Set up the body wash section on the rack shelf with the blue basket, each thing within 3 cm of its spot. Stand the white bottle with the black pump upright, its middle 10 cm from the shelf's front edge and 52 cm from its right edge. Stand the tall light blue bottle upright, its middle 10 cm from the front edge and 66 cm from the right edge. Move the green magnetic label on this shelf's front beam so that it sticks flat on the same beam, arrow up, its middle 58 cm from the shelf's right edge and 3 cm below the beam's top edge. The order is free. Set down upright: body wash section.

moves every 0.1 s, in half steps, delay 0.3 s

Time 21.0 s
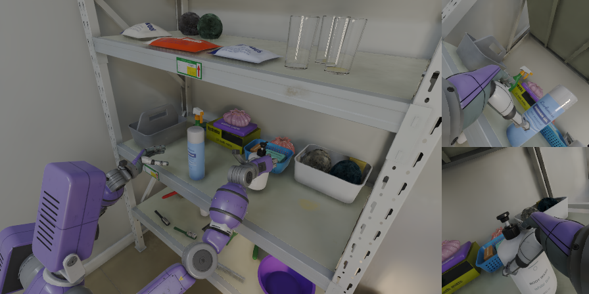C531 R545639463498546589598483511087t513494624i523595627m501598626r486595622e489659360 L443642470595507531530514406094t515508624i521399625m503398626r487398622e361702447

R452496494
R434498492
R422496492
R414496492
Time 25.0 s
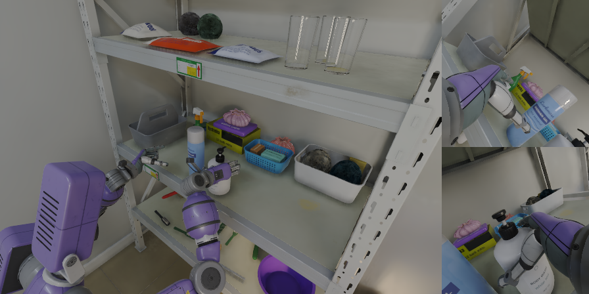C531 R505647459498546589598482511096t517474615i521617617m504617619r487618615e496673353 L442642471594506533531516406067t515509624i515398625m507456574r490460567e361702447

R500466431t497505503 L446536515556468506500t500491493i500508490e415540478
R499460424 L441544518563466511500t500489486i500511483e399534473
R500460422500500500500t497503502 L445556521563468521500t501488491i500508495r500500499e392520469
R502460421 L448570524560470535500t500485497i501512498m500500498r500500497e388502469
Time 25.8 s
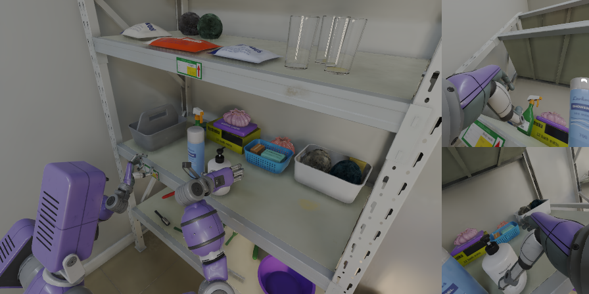C531 R505633432498546589598482511096t515476616i521618617m504617618r487618615e503668336 L421660479577491564542582461024t516480613i516426613m506456573r490460565e324710437

R500494488 L472570527533480546500t501506498i500494497e460468488
L485552523524484532500t500512500i499489499e483484494
R502500500 L497530522514490519500e498498500
L506512520506496509500
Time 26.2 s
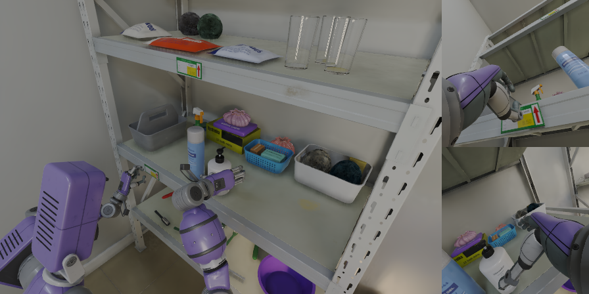C531 R505629425498546589598482511096t515476616i521618617m504617618r487618615e504667332 L414677484568499573512599490019t516477608i516429610m506456573r490460565e311703433

L507504514
L507500508500500500500i500499500
hold
hold
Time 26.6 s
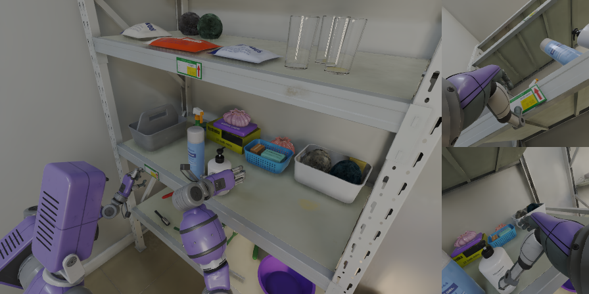C531 R506629425498546589598483511096t515476616i521618617m504617618r487618615e504667332 L413683488563500577500600500031t516485608i516422608m506456574r490460566e310701433

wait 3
Rt505503502i500501500m500501500
Rt533524506i501508496m500507499r500502499
Rt558555496i503514491m500518496r499510496
Rt557583476i504518487m501526490r497517491
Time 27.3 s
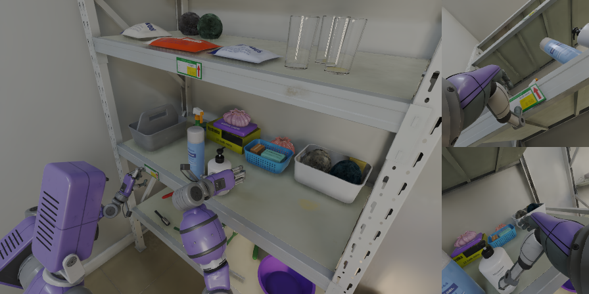C531 R506629425498546589598482511096t515476616i521618617m504617618r487618615e504667332 L414683489563500577500600500031t516485608i516421608m506456574r490460566e311702433

Rt523593459i504513489m501524488r496517490
Rt484577460i502509492r497515488
Ri501507493r498510491
Rt488514493i499501499m499500500
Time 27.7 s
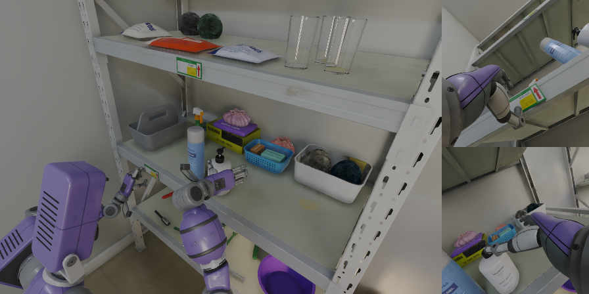C531 R506629425498546589598483511093t574526614i524632608m504636614r486629611e504667332 L414683489563500577500600500031t516485608i516421608m506456574r490460566e311702433

Rt494496505i494479517m499477515r500493506
Rt493480513i491446529m499430517r502454522
Rt481467512i492420522m501402483r505411505
Rt470458502i497433508m503423455r506412465
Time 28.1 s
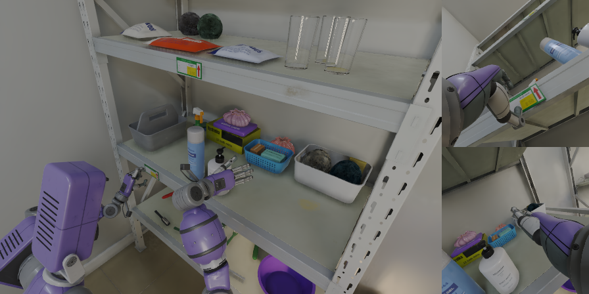C531 R506629425498546589598483511029t562600576i525640601m504649606r483644598e504667332 L414683489563500577500600500031t516485608i516421608m506456574r490460566e311702433

Rt470463493i501460498m502466454r506446450
Rt479475493i501488498
Rt491491495r501498489
Rt498498499i500498499r500500494
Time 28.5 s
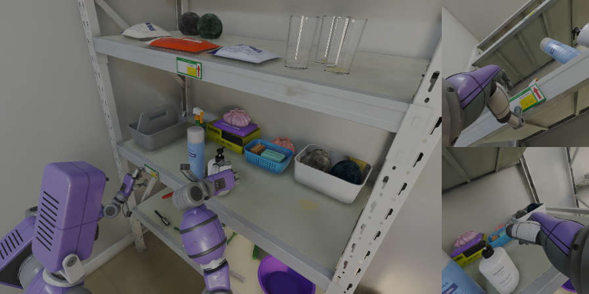C531 R506629425498546589598482511000t537562587i516558627m505546587r489546590e504667332 L414683489563500577500600500031t516485608i516421608m506456574r490460566e311702433

Rt498498499i500495498 L502500502
Ri500496499 L505500507
Ri500496499 L512500513
L517500518
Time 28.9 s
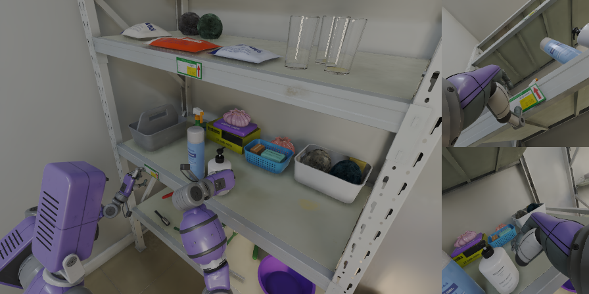C531 R506629425498546589598482511000t523546581i517552626m506544575r490540569e504667332 L414683489563500577500600500031t516485608i516421608m506456574r490460566e311702433

Ri500499500 L518500520
L517498518
L513500515
L510500512
